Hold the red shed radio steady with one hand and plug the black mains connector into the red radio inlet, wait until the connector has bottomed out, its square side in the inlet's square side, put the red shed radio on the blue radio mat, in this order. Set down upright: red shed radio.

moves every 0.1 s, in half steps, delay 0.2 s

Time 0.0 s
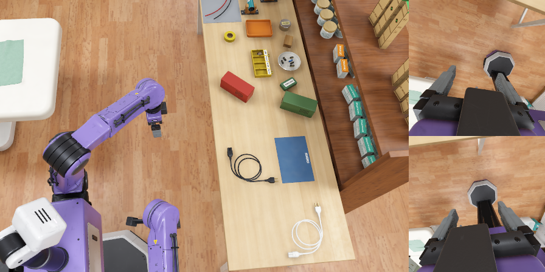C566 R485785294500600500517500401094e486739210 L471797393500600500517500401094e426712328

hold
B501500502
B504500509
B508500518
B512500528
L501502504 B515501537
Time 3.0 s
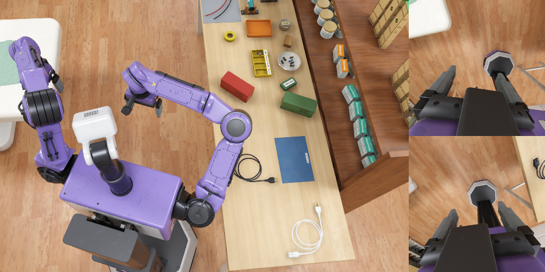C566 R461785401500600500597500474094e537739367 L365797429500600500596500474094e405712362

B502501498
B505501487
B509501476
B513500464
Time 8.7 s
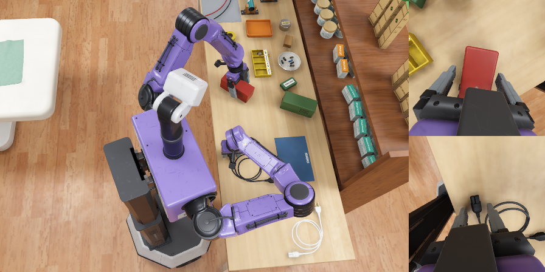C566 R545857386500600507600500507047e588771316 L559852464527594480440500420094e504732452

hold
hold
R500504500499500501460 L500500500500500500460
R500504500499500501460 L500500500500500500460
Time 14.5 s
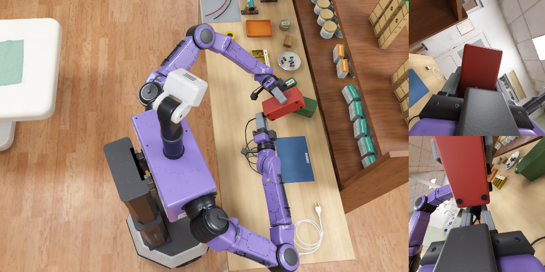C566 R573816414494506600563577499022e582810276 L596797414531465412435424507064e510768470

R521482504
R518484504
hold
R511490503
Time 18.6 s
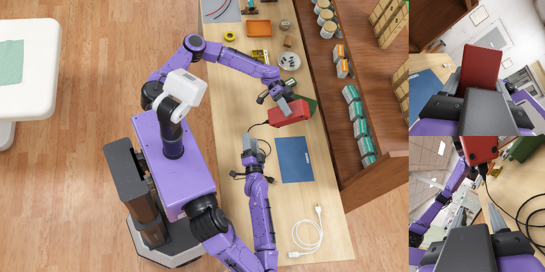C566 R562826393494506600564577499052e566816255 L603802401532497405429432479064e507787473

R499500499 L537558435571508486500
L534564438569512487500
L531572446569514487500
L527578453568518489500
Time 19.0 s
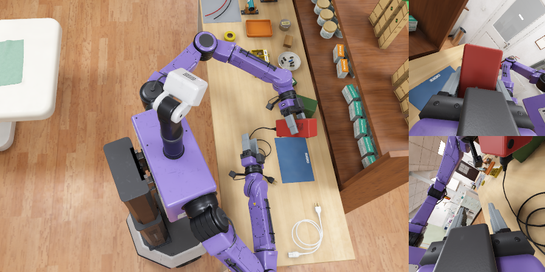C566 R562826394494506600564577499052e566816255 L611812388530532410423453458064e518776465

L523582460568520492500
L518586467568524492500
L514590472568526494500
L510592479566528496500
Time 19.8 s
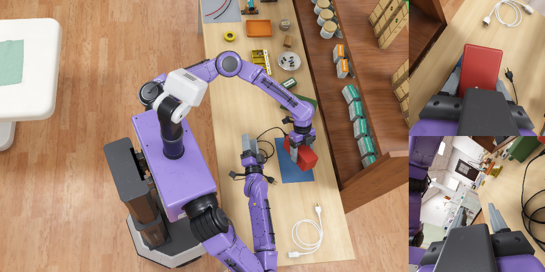C566 R562826393494506600564577499052e566816255 L617842376514587453407495463064e538767431

L500540503
L499528504
L499516501501500499500
L499508501
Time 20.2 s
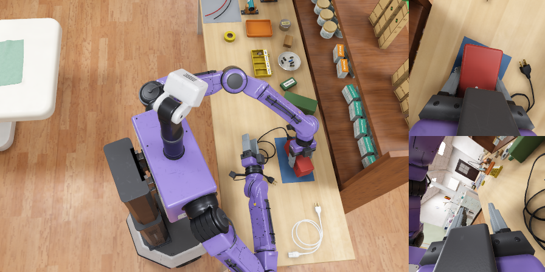C566 R562826393494506600564577499052e566816255 L618853375509594466404499471064e540772425

hold
hold
hold
L500504500497500500530
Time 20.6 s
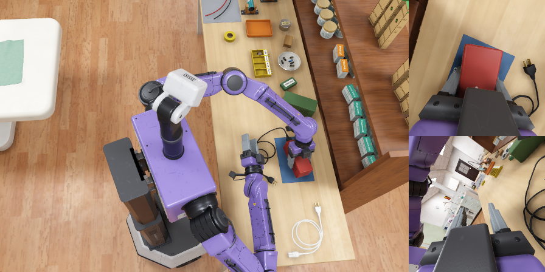C566 R562826393494506600564577499052e566816255 L618854375510594468404500471064e540772425

hold
hold
hold
L499496501
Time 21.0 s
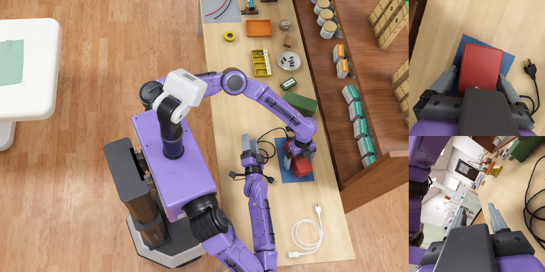C566 R562826393494506600564577499052e566816255 L618855375510594467404500471094e541773425

L497480503
L497458508
L496426513
L494404517
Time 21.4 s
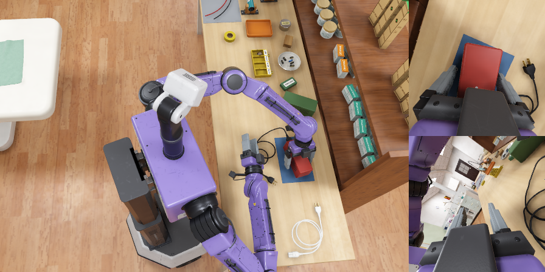C566 R562826393494506600564577499052e566816255 L617852376510594467404500471094e540771426

L494392520
L493394518
L494414514
L496440510
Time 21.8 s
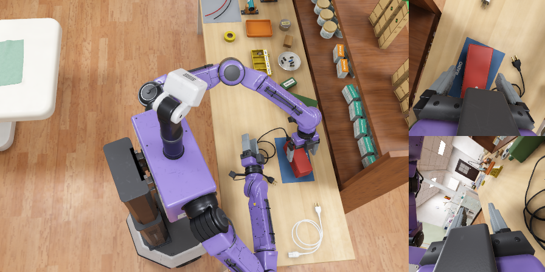C566 R562826393494506600564577499052e566816255 L617835379510594467404500471094e537760429

L497470506501500501500
hold
L500498500
hold
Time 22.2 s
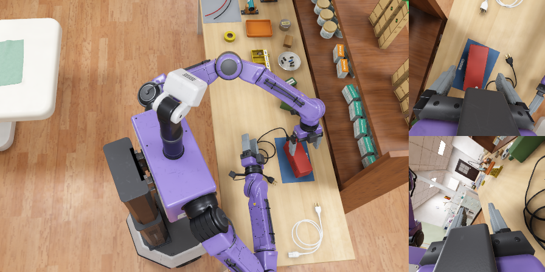C566 R562826393494506600564577499052e566816255 L616827380510594467404500471094e535756430

hold
hold
hold
hold
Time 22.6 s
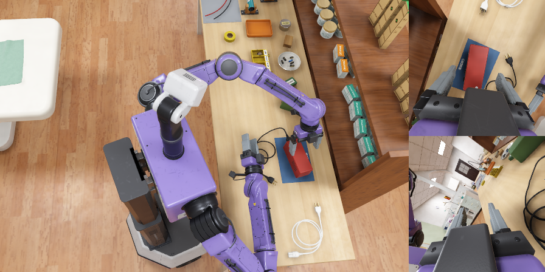C566 R562826393494506600564577499052e566816255 L616827380510594467404500471094e535756430

hold
hold
hold
hold
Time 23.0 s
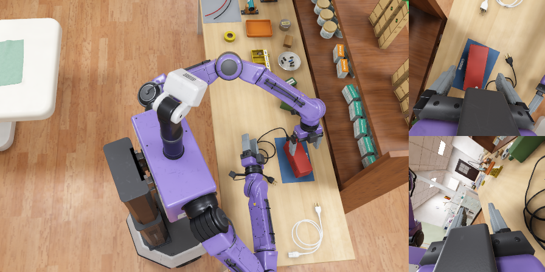C566 R562826393494506600564577499052e566816255 L616827380510594467404500471094e535756430

hold
hold
hold
hold
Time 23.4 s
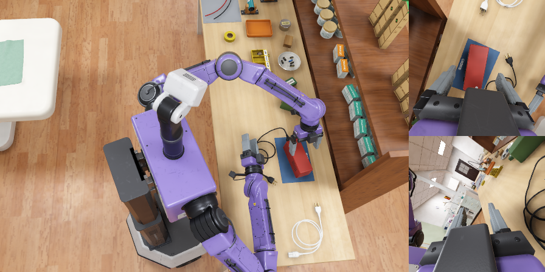C566 R562826393494506600564577499052e566816255 L616827380510594467404500471094e535756430

hold
hold
hold
hold
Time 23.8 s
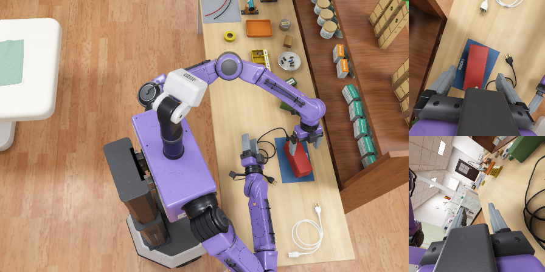C566 R562826393494506600564577499052e566816255 L616827380510594467404500471094e535756430

done
